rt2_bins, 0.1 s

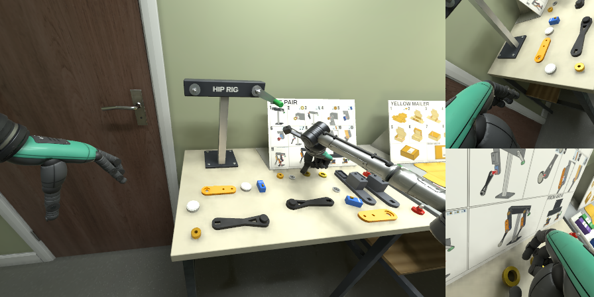R 680 -457 21, 1 -1 -100, 48 -88 1, 26, tips 16 19 106, 16 76 108, 6 44 74, -10 40 66, -21 39 59. L 487 196 158, 0 0 -100, -75 67 0, 96, tips 15 12 123, 21 -106 124, 4 -106 125, -13 -107 122, -28 -104 102. Base. Camera 214 -15 403, 86 -16 -49, -16 -99 4

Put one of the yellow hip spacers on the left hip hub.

0 128 128 124 128 128 128 185 128 128 128 128 128 128 128 128 128 128 128 128 128 128 128 128 128 128 128 128 128 0 128 128 128 128 128 128 128 128 128 128 128 128 128 128 128 128 128 128
